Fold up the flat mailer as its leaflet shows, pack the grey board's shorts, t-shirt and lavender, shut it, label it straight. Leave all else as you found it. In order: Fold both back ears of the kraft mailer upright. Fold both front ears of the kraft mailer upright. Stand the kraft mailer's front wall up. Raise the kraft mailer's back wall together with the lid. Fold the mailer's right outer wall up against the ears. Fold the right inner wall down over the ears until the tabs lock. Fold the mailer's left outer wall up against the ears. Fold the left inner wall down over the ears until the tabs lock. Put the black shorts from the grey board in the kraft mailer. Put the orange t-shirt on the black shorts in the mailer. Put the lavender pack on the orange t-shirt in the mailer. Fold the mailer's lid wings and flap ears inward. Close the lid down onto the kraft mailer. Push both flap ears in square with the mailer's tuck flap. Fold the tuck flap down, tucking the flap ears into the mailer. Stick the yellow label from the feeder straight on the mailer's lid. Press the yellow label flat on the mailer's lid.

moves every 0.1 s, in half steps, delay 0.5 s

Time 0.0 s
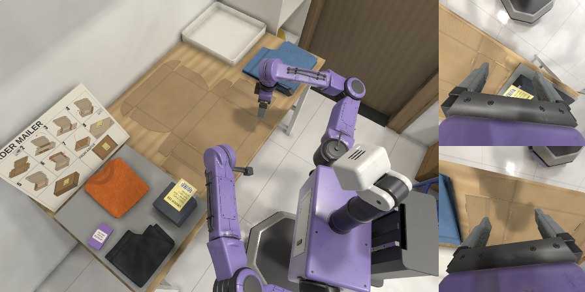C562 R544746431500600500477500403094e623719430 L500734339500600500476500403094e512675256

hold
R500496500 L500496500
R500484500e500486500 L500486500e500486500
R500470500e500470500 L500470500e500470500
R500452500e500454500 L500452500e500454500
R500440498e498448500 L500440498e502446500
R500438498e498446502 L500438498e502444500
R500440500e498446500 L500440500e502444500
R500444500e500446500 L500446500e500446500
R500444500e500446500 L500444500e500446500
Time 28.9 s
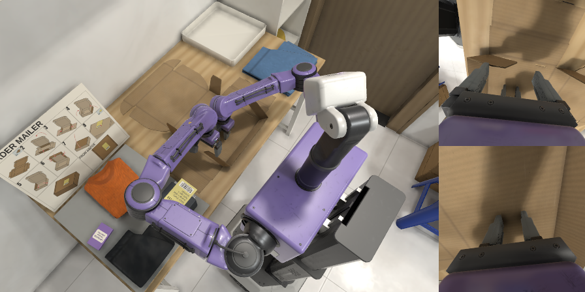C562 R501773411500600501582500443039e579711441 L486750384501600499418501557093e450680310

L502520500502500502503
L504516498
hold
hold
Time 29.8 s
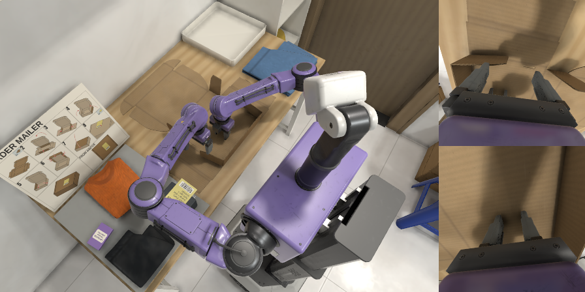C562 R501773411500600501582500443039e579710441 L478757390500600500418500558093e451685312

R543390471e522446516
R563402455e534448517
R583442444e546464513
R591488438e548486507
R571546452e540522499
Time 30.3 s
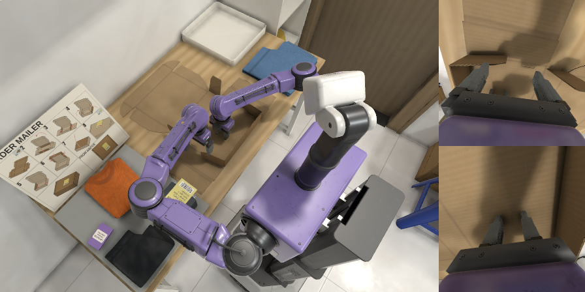C562 R501771411500600500582500443039e579710441 L478758390501600499418501558094e451686312

R543586471
R516580488
hold
hold
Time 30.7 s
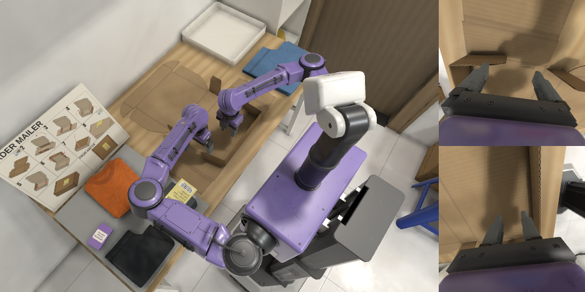C562 R510754404499600501582501442039e584701444 L478758390500600500418500558094e451686312

R502502498
hold
R502500500500500500461
R500500500
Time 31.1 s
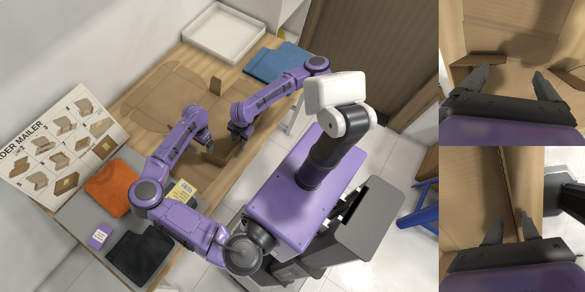C562 R519764398500600500582500442039e590706443 L478758390500600500418500558094e451686312

hold
hold
hold
hold
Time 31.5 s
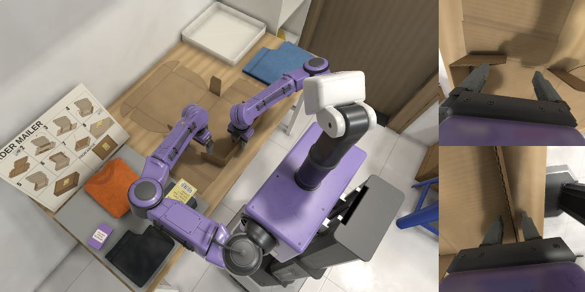C562 R519766398500600500582500442039e590707443 L478758390500600500418500558094e451686312

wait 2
R498506502
R496514502
R496520504 L500502500
L498496502
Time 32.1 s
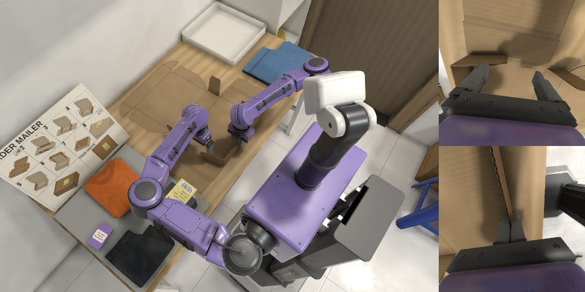C562 R520766398500600500582500443007e590707443 L478758390500600500418500558094e451686312

L496488502
L492482504
R496520502 L494470518
L501452544e519482530
L490444570e531486549
L466452583e537496555
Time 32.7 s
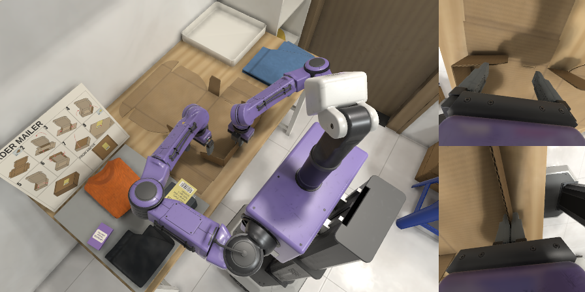C562 R520766398500600500582501443007e590707443 L479758389500600500418500558094e451686312

L434468583e537504551
L412476574e537508551
L395480558e531510541
L385486537e523510531
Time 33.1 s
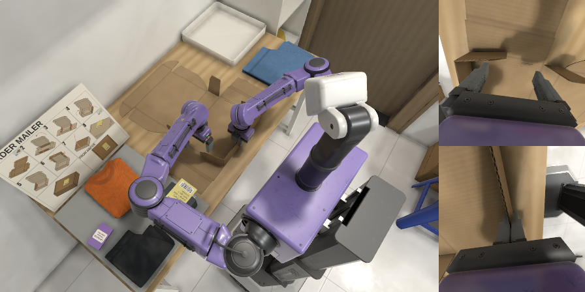C562 R519766398500600500582501443007e590707443 L478752392500600500418500557094e452683314

L394512518e512520514
R496520502 L416552504e504534506
L446590499e502550502
L472612499
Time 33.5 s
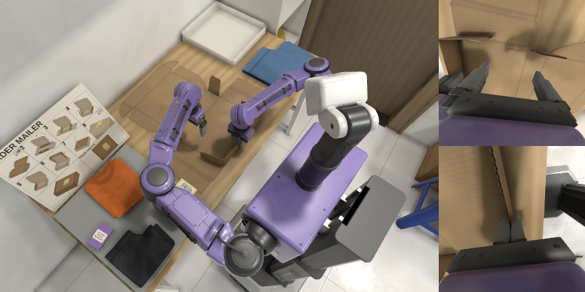C562 R519766398500600501582501443007e590707443 L470745406500600500418500558094e458683323

L488602500
L494566502
hold
hold
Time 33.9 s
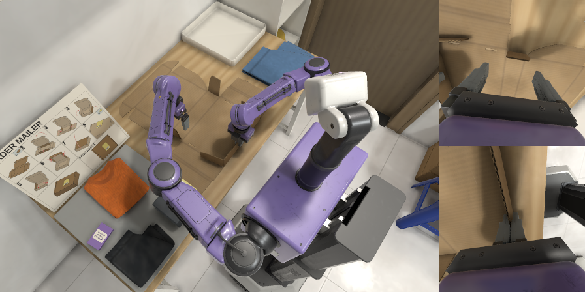C562 R519766398500600501582501443007e590706443 L453745410500600500418500557094e462686327

hold
hold
hold
L496504502
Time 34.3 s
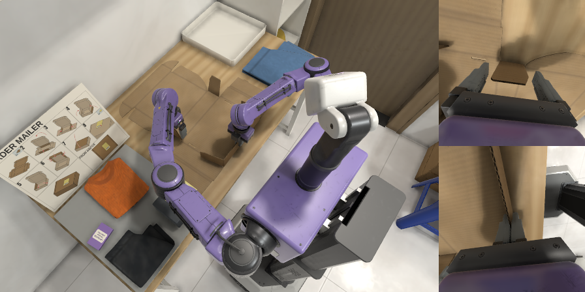C562 R519766398500600501582501443007e590707443 L450761410500600500418500557094e463694328

L496506502
hold
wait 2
L506486496
L514470490
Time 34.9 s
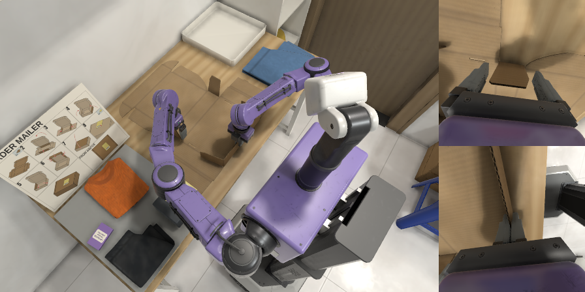C562 R519766398500600501582501443007e590707443 L450762410500600500418500557094e463694328

L522458484
L526460481
L533464477e475476471
L535468475e477480471
L539474473
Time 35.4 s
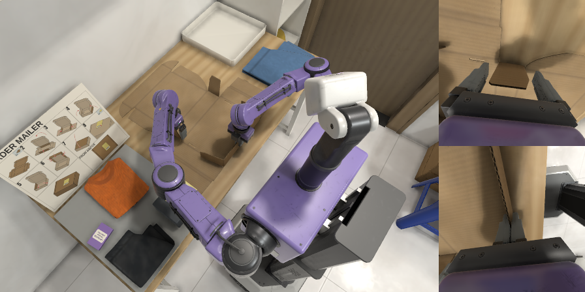C562 R519766398500600501582501443007e590707443 L450762410500600500418500557094e462694328

L543480471
L547490469
L549498467
L549506467e486492478
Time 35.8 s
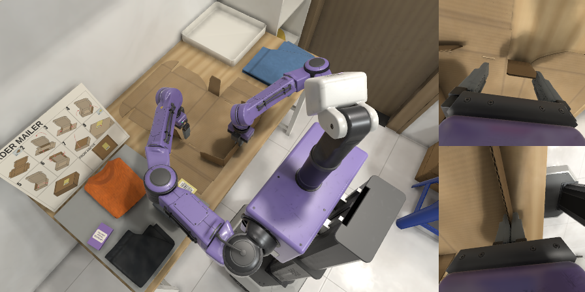C562 R519766398500600501582501443007e590707443 L455754406499600501418499557094e458689323

L549512467e488498482
L549518469e490502484
L547526469e490508484
L543536471
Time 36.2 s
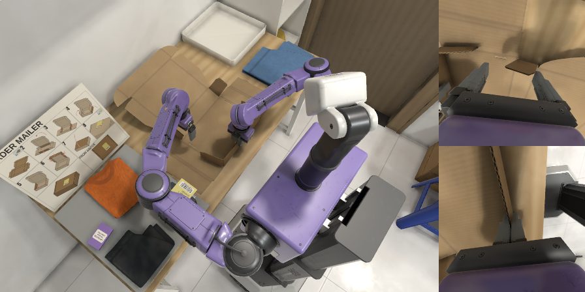C562 R519766398500600500582501443007e590707443 L462750401498600501418498557094e454685318

L537546475
L528556479
L520564484
L508556492
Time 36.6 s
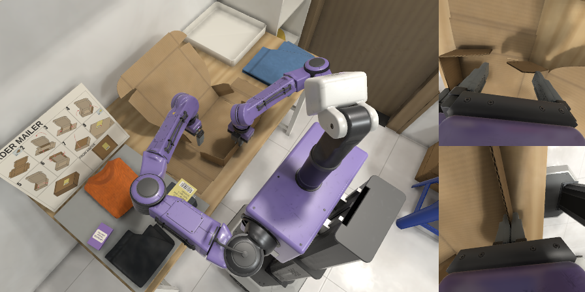C562 R519766398500600500582501443007e590707443 L470750395498600501418498557094e452683314

hold
hold
hold
R498508500
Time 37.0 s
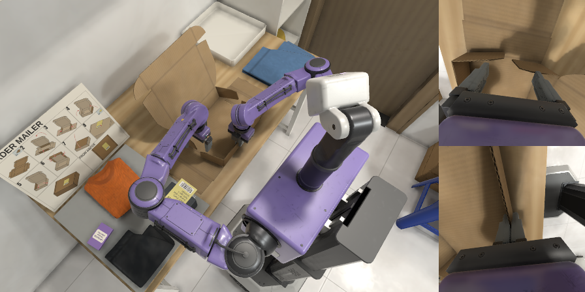C562 R520766398499600501582501443007e590707443 L478754390497600502418497557093e451684312

R498500500
R498498498
R498498498498502498533
hold
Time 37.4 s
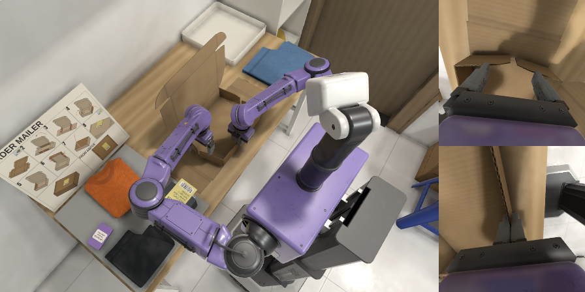C562 R519766398499600501582501443007e590707443 L480757389498600501418498557091e451685312

R496498500
hold
R496496504
R498458506e502484504
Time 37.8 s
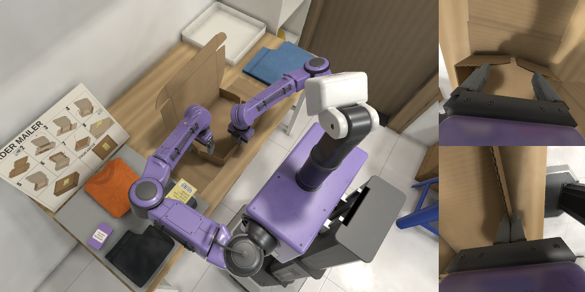C562 R519766398500600501582501442007e589706443 L480757389498600500418499557091e451685312

R502418512500504500500e506462508
R513400536498520500500e534446511
R527410561498538498505e560442509
R538436585496554498500e586452502
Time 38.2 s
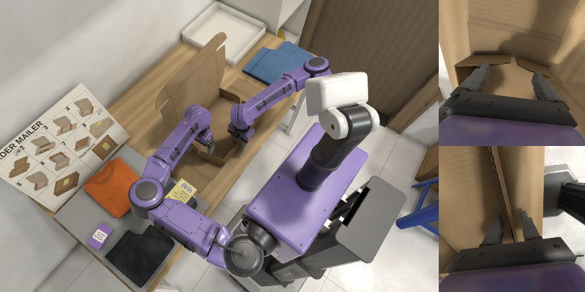C562 R519765397500600500581500442040e589706443 L480757389499600500418499557091e451685312

R544458597496564498505e596462494
R546474603496568498500e594472486
R546480605496570498506e592476482
R542486609496570498500e581482478
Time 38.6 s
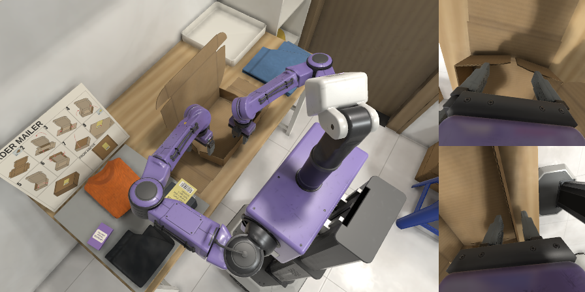C562 R520754399499600500579501439040e591701444 L480757389499600500418499557091e451685312

R538492613496570498504e569488478
R527504621496568498500
R519518624496566498504
R511530630496566498500
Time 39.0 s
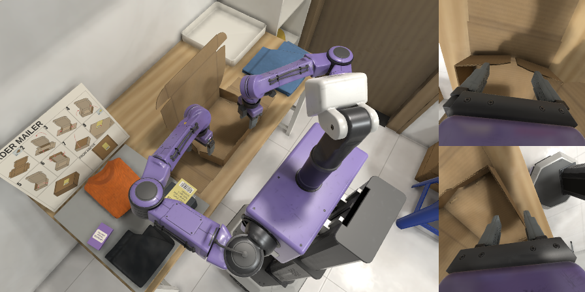C562 R528744413499600498554499416049e607693444 L480757389499600500418499557091e451685312

R507534632496564498500
R505538634498564498500
R505542630498562500505
R503558620498558500500
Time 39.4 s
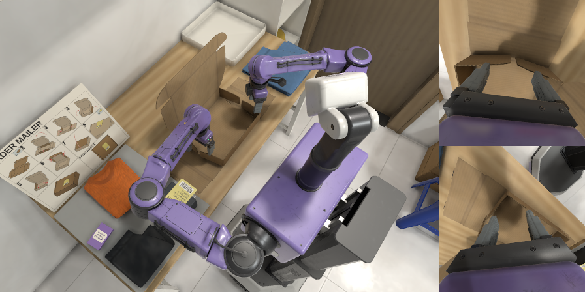C562 R535742432499600496515497401059e619691440 L480757389499600500418499557091e451685312

R502578602500552500500
R498604568500538498500e474528507
R497616536500524498500e478530506
R496598514e486528502
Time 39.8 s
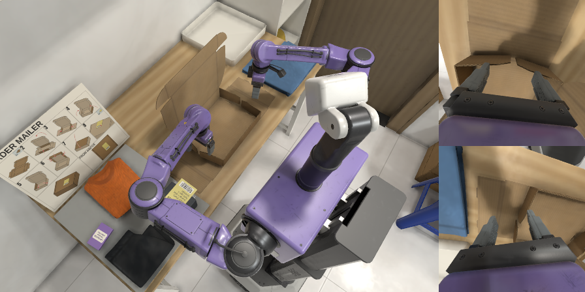C562 R538747454498600494476494403063e620691440 L480757389499600500418499557091e451685312

R496564504
R494536502502500502500
R494524502
R496518502
